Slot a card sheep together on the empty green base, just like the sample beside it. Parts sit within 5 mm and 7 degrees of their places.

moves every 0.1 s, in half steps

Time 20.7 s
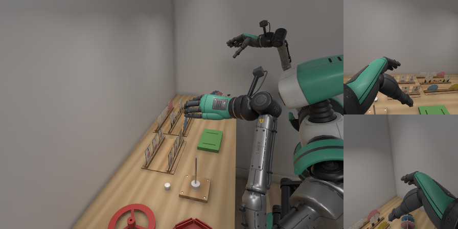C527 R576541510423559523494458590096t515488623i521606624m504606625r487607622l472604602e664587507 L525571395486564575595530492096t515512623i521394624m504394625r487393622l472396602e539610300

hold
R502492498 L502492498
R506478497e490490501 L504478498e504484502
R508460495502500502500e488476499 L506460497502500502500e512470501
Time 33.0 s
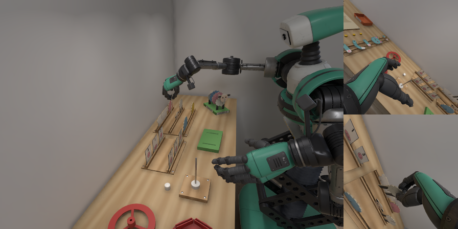C527 R497592480502587549400506493000t517542623i521556623m505555621r490540566l479539560e580564517 L537580350462546580584481551096t515512623i521394624m504394625r487393622l472396602e618626346

R541462463498462498500
R550490452496462498500
R552514450496462498500e513514531
R550530450498462498500
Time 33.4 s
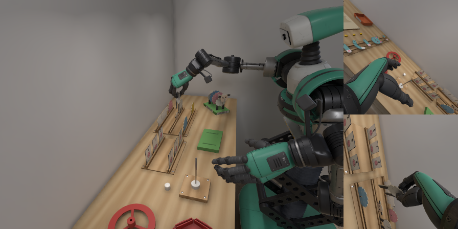C527 R506589471489588546406506465000t517542623i521556623m505555621r490540566l479539560e582565524 L537580350462546580584481551096t515512623i521394624m504394625r487393622l472396602e618626346

R550534452498462496500
R550536452498462496500
R550536452498462496500
R550538452498462496500
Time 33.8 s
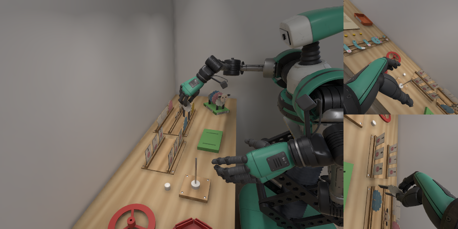C527 R516596460479589541420508441000t517542623i521556623m505555621r490540566l479539560e585570528 L537580350462546580584481551096t515512623i521394624m504394625r487393622l472396602e617626346

R548538452498462496500
R548538454498462496500
R548538454498462496500
R548538454498462496500e507518507
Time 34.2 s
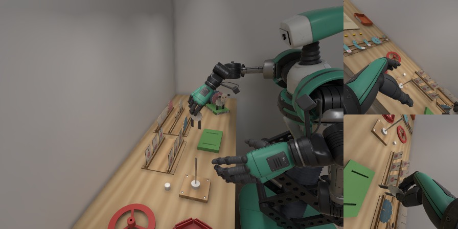C527 R526604450470590533439509421000t517542623i521556623m505555621r490540566l479539560e586575530 L537580350462546580584481551096t515512623i521394624m504394625r487393622l472396602e617626346

R548536454498462496500e506516505
R546534458498466496500e504516500
R539532463500470496500
R533526469500476498500
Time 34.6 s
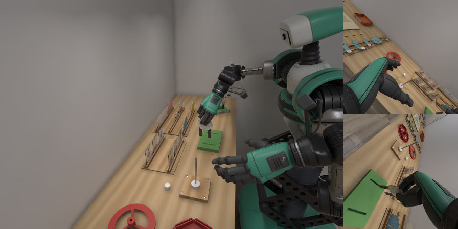C527 R535611441465590525461510409000t517542623i521556623m505555621r490540566l479539560e587579530 L537580350462546580584481551096t515512623i521394624m504394625r487393622l472396602e618626346

R526520474500484498500
R515510485500492498500
hold
hold
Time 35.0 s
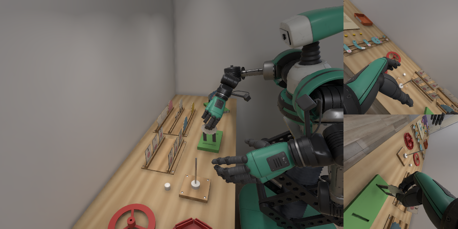C527 R539614438465591522468511406000t517542623i521556623m505555621r490540566l479539560e587580529 L537580350462546580584481551096t515512623i521394624m504394625r487393622l472396602e618626346

hold
R496504498498494496500
R494508495499490494500
R496510498499492494500
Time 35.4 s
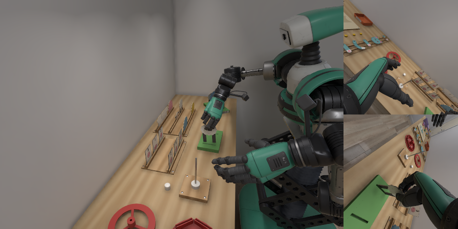C527 R538615437466592521472511405000t517542623i521556623m505555621r490540566l479539560e587581529 L537580350462546580584481551096t515512623i521394624m504394625r487393622l472396602e618626346

R498510500
R500512500
R500512500
R500508500502500502500
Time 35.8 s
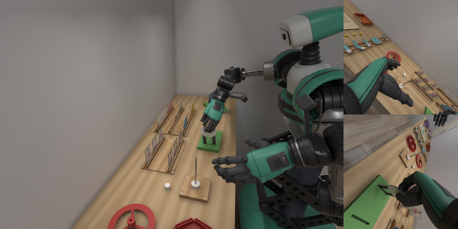C527 R538617437467592520473511404000t517542623i521556623m505555621r490540566l479539560e587582529 L537580350462546580584481551096t515512623i521394624m504394625r487393622l472396602e618626346

R498506502501500506500
R504506498503500510500
R510508497505500512500
R512510495505500514500
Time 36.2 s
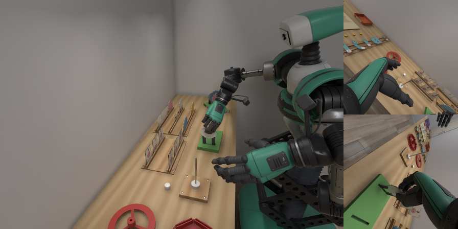C527 R539619437460589522472512405000t517542623i521556623m505555621r490540566l479539560e588582529 L537580350462546580584481551096t515512623i521394624m504394625r487393622l472396602e618626346

R512512495505500512500
R508512499
R504508498
R500504500
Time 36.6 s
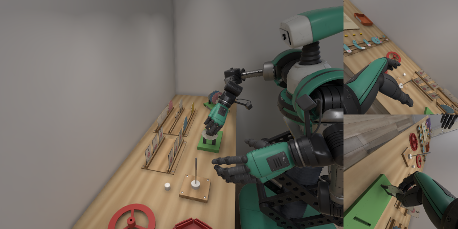C527 R540621436456587524472512405000t517542623i521556623m505555621r490540566l479539560e588584529 L537580350462546580584481551096t515512623i521394624m504394625r487393622l472396602e618626346

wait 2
Rt500497500i499502500m500502500
Rt501498500
Rt502498499i499502500
Rt501497500i500502500m501502500
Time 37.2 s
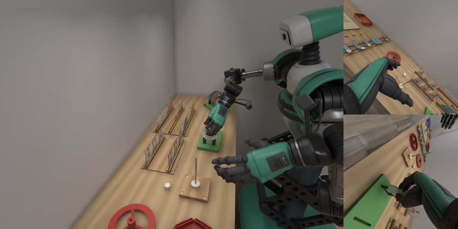C527 R540621436457587524472512405002t518540623i520558623m504556621r490540566l479539560e588584529 L537580350462546580584481551096t515512623i521394624m504394625r487393622l472396602e618626346

Rt499495501m500503501
Rt497493501i501503500m500504502
Rt497493501i501504501m499504502
Rt498494501m499504502
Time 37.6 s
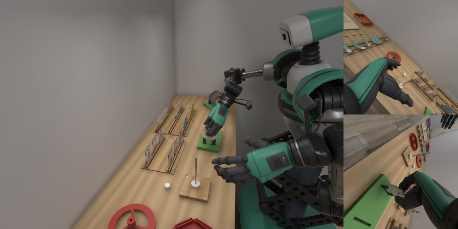C527 R540621436457587524472512405012t516534624i520561623m505560623r490540566l479539560e588584529 L537580350462546580584481551096t515512623i521394624m504394625r487393622l472396602e618626346

Ri500501501m500503502
Rt499498500i500501500m500502501
Ri500501501m500502501
hold
R500496500
R500474500500502500500
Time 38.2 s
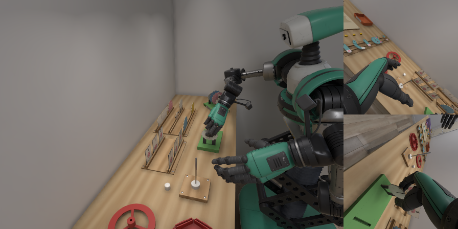C527 R540621436457587524472512405020t514529624i521564625m504565625r490540566l479539560e588584529 L537580350462546580584481551096t515512623i521394624m504394625r487393622l472396602e618626346

R500450502500506500500
R497428512500518502500
R492422523498530502500e488458499
R484432545498538502500
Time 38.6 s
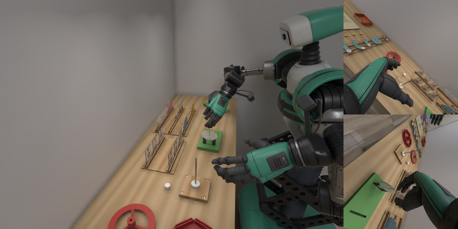C527 R539610438458587527464511408021t514529624i521564625m504565625r490540566l479539560e586577528 L537580350462546580584481551096t515512623i521394624m504394625r487393622l472396602e617626346

R476454564498540500500
R473474576498540502500
R471488582500540502500
R471498582500540502500
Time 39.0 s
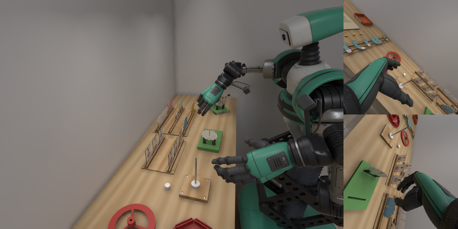C527 R534601454468587538436509424021t514529624i521564625m504565625r490540566l479539560e589574534 L537580350462546580584481551096t515512623i521394624m504394625r487393622l472396602e617626346

R471504582500540502500
R471506582500538502500
R471506584500538502500
R469506584500540502500e516494519
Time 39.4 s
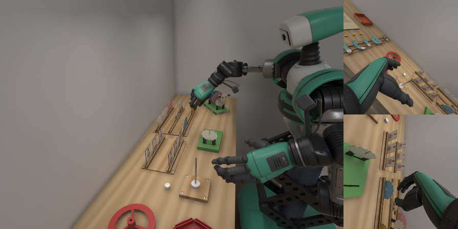C527 R528603471478587545417508444021t514529624i521564625m504565625r490540566l479539560e593575539 L537580350462546580584481551096t515512623i521394624m504394625r487393622l472396602e617626346

R469506584500540502500
R471504582502540502500
R471506582502540500500
R469504584500540502500
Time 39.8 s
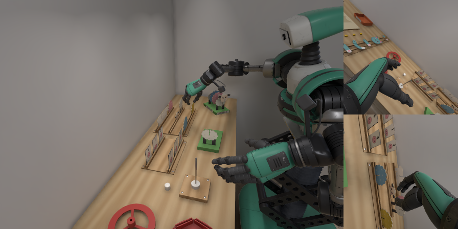C527 R522604489492587549405507471021t514529624i521564625m504565625r490540566l479539560e595574542 L537580350462546580584481551096t515512623i521394624m504394625r487393622l472396602e617626346

R469506584500538502500
R471506584502538502500
R471506584502540502500e504494504
R471504584502540504500e500492502
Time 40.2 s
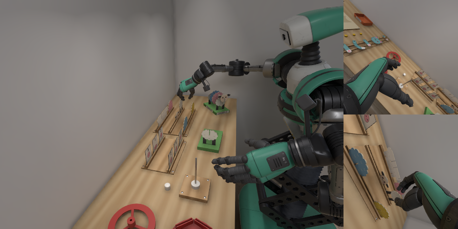C527 R516605506505587550400506499021t514529624i521564625m504565625r490540566l479539560e597574543 L537580350462546580584481551096t515512623i521394624m504394625r487393622l472396602e617626346

R471506582502538502500
R473512576502536502500
R476514566502532502500
R484524545500524502500
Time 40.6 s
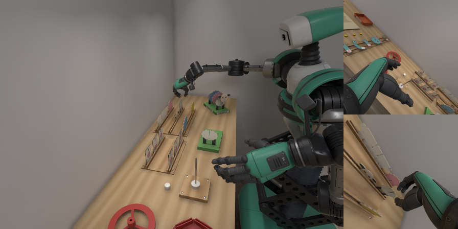C527 R511608522517586548403505525021t514529624i521564625m504565625r490540566l479539560e596574542 L537580350462546580584481551096t515512623i521394624m504394625r487393622l472396602e617626346

R490528525500514502500
R497520512
R500506504502502500500
hold
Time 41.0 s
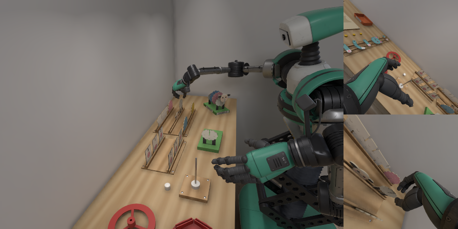C527 R510612526519586547405504531021t514529624i521564625m504565625r490540566l479539560e595576542 L537580350462546580584481551096t515512623i521394624m504394625r487393622l472396602e617626346

hold
R500518500
R502538500
R502546500
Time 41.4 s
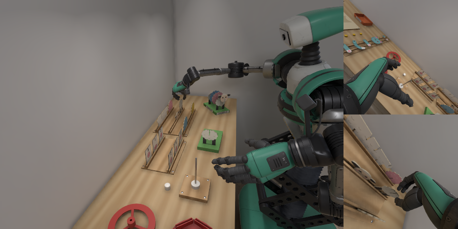C527 R510615526520586547405504532021t514529624i521564625m504565625r490540566l479539560e595577541 L537580350462546580584481551096t515512623i521394624m504394625r487393622l472396602e617626346

R500538502
R500524500
hold
hold
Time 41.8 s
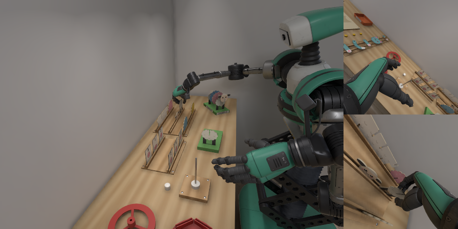C527 R510621526520586547405504531021t514529624i521564625m504565625r490540566l479539560e596580541 L537580350462546580584481551096t515512623i521394624m504394625r487393622l472396602e617626346

hold
Rt500504500i501496499m500496498
Rt500505500
Rt500505500i500496499m500496499
Rt501506499i500496498m500496498
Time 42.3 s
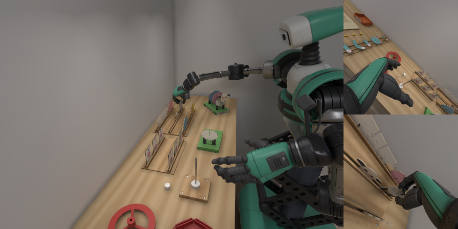C527 R510621526520586547405504531012t514533624i522560624m504561623r490540566l479539560e596579541 L537580350462546580584481551096t515512623i521394624m504394625r487393622l472396602e617626346

Rt501506499i500496499m500496498
Rt501506499i500496499m500496498
Rt501506499i500496498m500496498
Rt501506498i499496498m500496498
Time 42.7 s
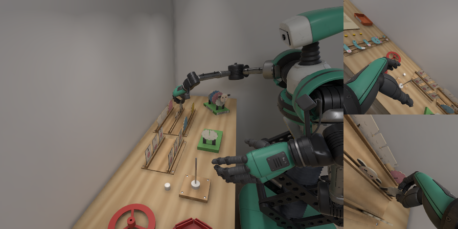C527 R510621526520586547405504531001t515540623i522556623m504556621r490540566l479539560e596579541 L537580350462546580584481551096t515512623i521394624m504394625r487393622l472396602e617626346

Rt501507498i499496498m500496498
Rt501507498
Rm501496498
Ri500496498
R500496500
R500476500e500484504
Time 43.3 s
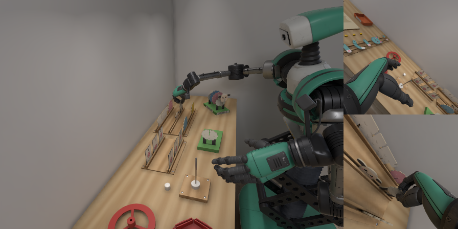C527 R510621526520586547405504531000t516541623i521555622m505555620r490540566l479539560e596579541 L537580350462546580584481551096t515512623i521394624m504394625r487393622l472396602e617626346

R502452500500496500500e501474506
R502430500498484500500e511470517
R504422496496470500500e518470524
R511424487496464500500
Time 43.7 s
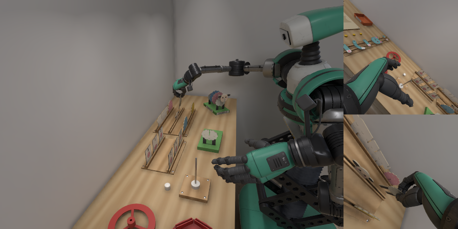C527 R510608525515587548402505521000t516541623i521555622m505554620r490540566l479539560e598574544 L537580350462546580584481551096t515512623i521394624m504394625r487393622l472396602e618626346

R518430473496462500500
R528450456498462498500
R535468443498462498500
R538486435496462498500
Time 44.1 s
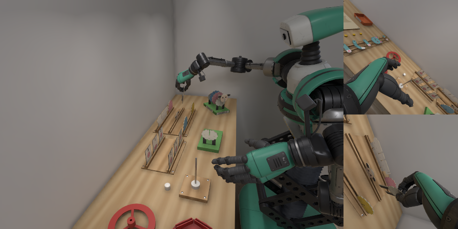C527 R514598519503587549400506497000t516541623i521555622m505554620r490540566l479539560e602571549 L537580350462546580584481551096t515512623i521394624m504394625r487393622l472396602e618626346

R540502433496462498500
R540510433496462498500
R540514433496462498500
R540516435496462496500e511504509
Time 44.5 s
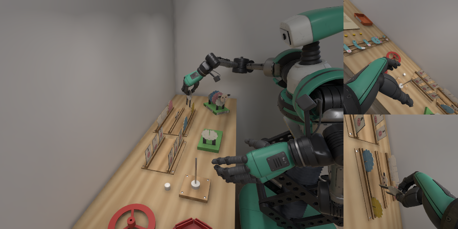C527 R522598505491588546405506469000t516541623i521555622m505554620r490540566l479539560e605573551 L537580350462546580584481551096t515512623i521394624m504394625r487393622l472396602e618626346

R540516435498462496500e509502507
R538516433498462496500
R538514433496462496500
R540518435496462496500
